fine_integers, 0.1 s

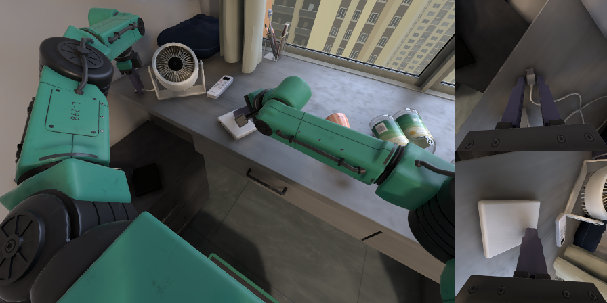R 515 264 29, 28 67 -69, 26 63 73, 0. L 453 653 17, 16 16 -97, 71 67 23, 22. Camera 112 41 416, 52 34 -78, 54 -84 0
51490,26437,2944,5362,26938,11635,0,45321,65307,1678,11976,27897,3201,2228

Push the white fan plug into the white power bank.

51486,26364,1557,5437,27183,11266,0,45310,65329,1561,11986,27906,3170,2214
